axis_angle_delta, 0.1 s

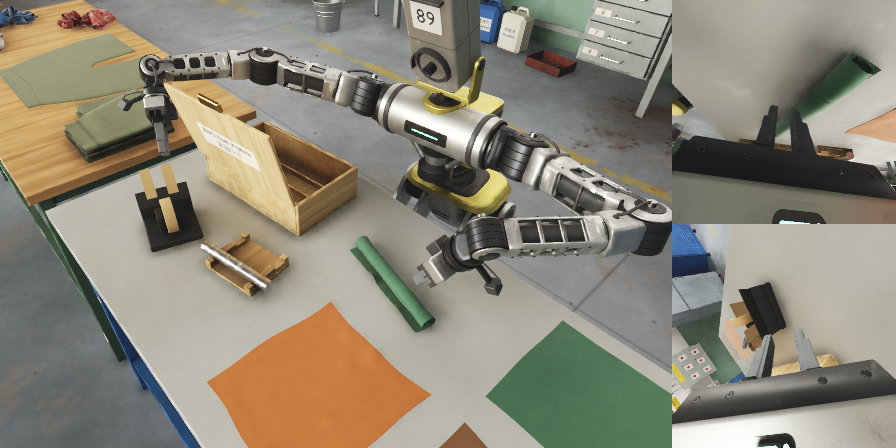R 515 -506 113, 40 58 -71, -40 -59 -70, 29. L 383 201 50, -6 -52 -85, 99 -13 0, 19. Base. Camera 1009 524 780, -56 -51 -66, -67 74 0

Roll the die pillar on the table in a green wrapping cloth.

right position: 0.0 0.0 -0.1
left position: -0.1 -2.9 0.1; rotation: 0.42 -0.07 -0.90 6.1
base: 0.0 0.0 0.0
